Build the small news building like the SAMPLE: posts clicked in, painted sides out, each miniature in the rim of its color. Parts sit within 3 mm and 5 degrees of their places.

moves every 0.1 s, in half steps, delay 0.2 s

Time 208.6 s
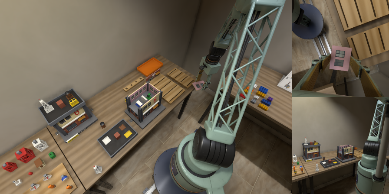C554 R616722443500600501474499597084e601533391

hold
hold
hold
R500488500
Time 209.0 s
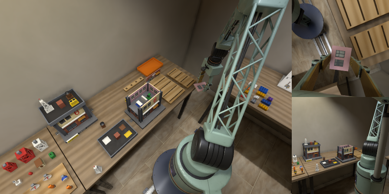C554 R617723442500600500475500597084e600533391

R498474500500498500500
R490458508500488500500
R476456520500476500500
R453472537498462500500
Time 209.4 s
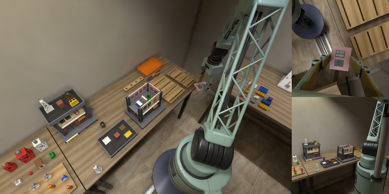C554 R617719442500600500474500597084e599530388

R435496553498452500500
R431520555500450500500
R441534545500456502500
R461544531502468504500
